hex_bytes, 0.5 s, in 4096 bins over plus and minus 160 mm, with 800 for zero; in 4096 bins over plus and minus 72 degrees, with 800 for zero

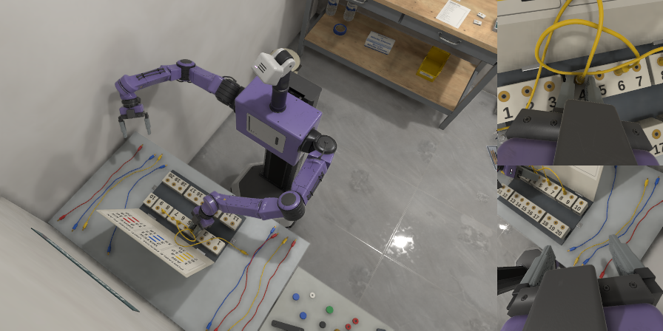R -479 1362 827, 11 73 -67, -99 -1 -17, 94. L -229 1567 447, -48 81 -33, -56 0 83, 21. Base. Camera 2477, 1 90 44, 100 -1 0

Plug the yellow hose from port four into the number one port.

8008008008008008000008AF7EC3E38237E9855C59800800800
